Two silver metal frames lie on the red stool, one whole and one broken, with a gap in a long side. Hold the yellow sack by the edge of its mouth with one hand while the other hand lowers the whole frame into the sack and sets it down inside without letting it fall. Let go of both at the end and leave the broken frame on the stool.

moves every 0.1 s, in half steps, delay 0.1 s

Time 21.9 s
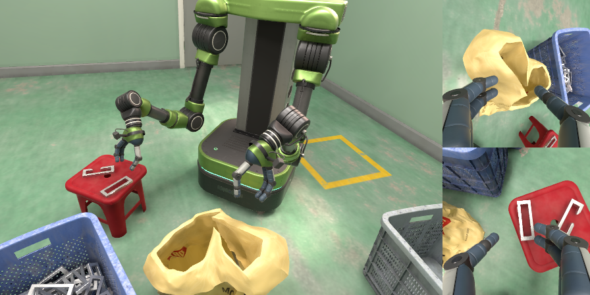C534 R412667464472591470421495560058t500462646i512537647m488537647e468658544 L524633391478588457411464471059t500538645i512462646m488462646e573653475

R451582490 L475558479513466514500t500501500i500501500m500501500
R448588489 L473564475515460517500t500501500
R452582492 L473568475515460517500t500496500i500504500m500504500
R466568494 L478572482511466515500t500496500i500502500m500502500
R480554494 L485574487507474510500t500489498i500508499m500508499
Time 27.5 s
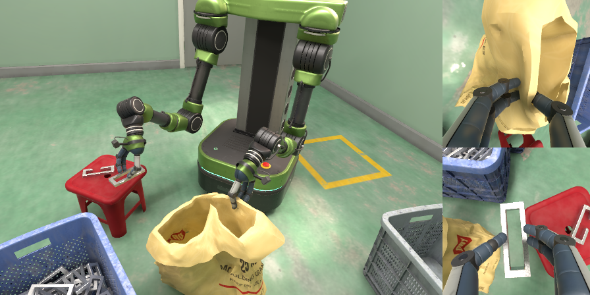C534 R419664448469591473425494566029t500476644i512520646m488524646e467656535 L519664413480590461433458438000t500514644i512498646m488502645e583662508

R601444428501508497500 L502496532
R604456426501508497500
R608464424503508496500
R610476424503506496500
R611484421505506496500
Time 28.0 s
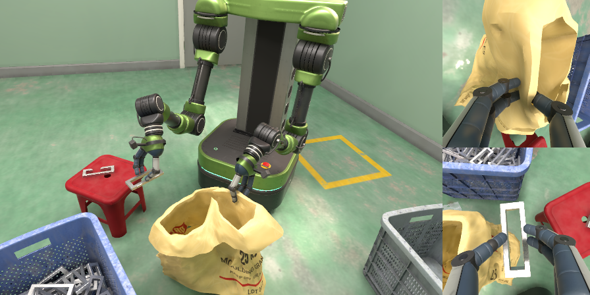C534 R440654433469592477429494570029t500476644i512520646m488524646e471653524 L519664418480590461433458438000t500514644i512498646m488502645e586663512

R612492423505506496500
R612496423504504494500
R612496423504504494500
R612496423504504494500
R602496430
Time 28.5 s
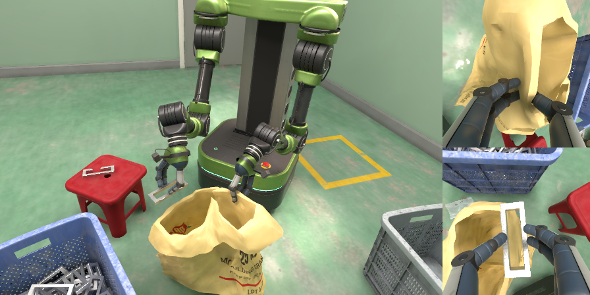C534 R463653416472594481432494573029t500476644i512520646m488524646e478647512 L519664418480590461433458438000t500514644i512498646m488502645e586663512

R584498443503504496500
R557498462
R532498478
hold
hold
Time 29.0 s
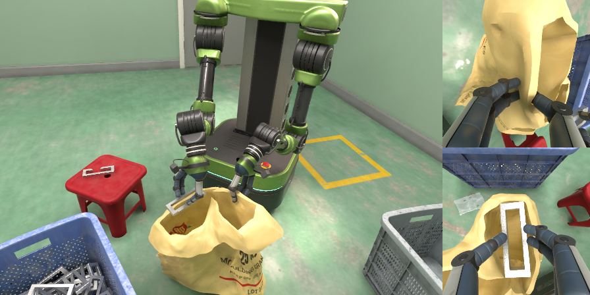C534 R477653407473595484433494574029t500476644i512520646m488524646e484642504 L519664418480590461433458438000t500514644i512498646m488502645e586663512

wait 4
L498498501
hold
hold
R501522493503498496500
R499546485504498494500
R500574480505496491500
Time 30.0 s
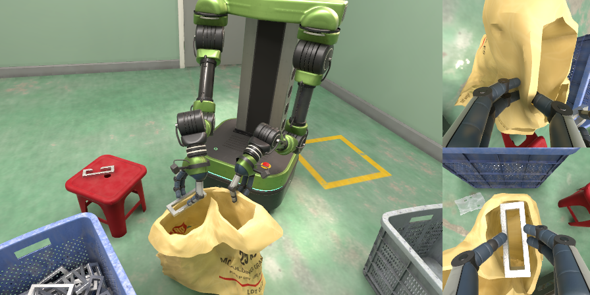C534 R477654406474595484433494574029t500476644i512520646m488524646e485642504 L519664418480590461433458438000t500514644i512498646m488502645e586663512

R501590484505496491500
R503596492
R504596498
R504594503
R503594505500500500500
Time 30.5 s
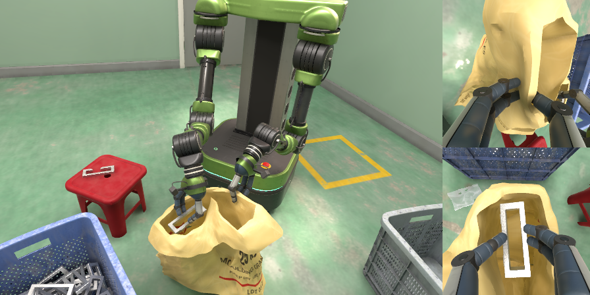C534 R478672403479597486431495572029t500476644i512520646m488524646e484643506 L519664418480590462433458438000t500514644i512498646m488502645e586663512

R503594507
R503594507
R504594509
R507592510 L500498504
R509592514 L500506513498502501500
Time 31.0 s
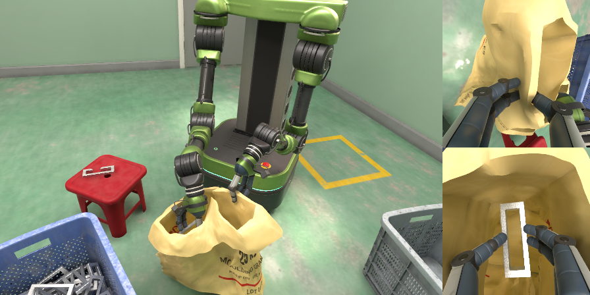C534 R478692404478597487431495572029t500476644i512520646m488524646e484646510 L519664418480590462433458438000t500514644i512498646m488502645e586663512

R509592514498500501500 L501514526498504501500
R510590517 L501520535500506500500
R512592521496500502500 L500524538500506500500
R514590524496500502500 L500524538500506500500
R516588525495500504500 L501526539500506500500
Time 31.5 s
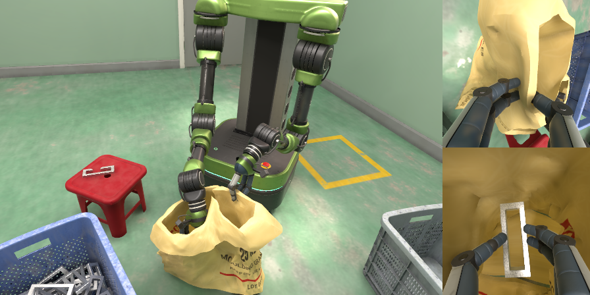C534 R480711407478597486431495572029t500476644i512520646m488524646e485649514 L519666423478590462432458440000t500514644i512498646m488503645e589663516

R517588527 L501526539500506500500
R518588529495500504500 L501526539500506500500
R516586530495500504500 L500524538
R518582529494500505500 L501522535500504500500
R516578528493500508500 L500520533500504500500
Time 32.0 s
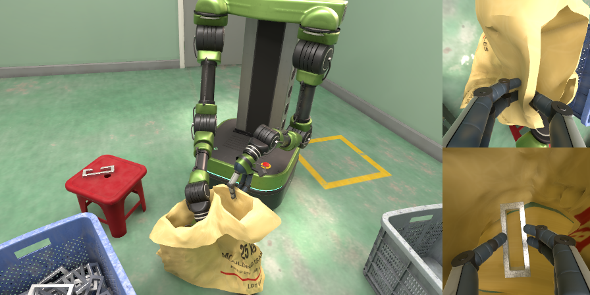C534 R483730412475596484432495573029t500476644i512520646m488524646e487651517 L519672431477590463429458443000t500514644i512499645m488502645e595662523

R516574528491500509500 L502520532501504502500
R514570524491500509500 L501518530501506502500
R512564521492498506500 L500516529
R509554514494500505500 L500514522
R507546510495500503500 L500512520500502500500
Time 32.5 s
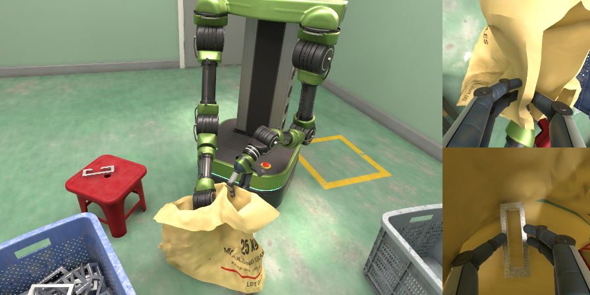C534 R486745417470593479432495573029t500476644i512520646m488524646e489651517 L519676437476590464428458445000t500514644i512500644m488502646e600661528

R504538505495500503500 L501510517500502500500
R502532504 L501506515
R500524504
R499512503
L501498502
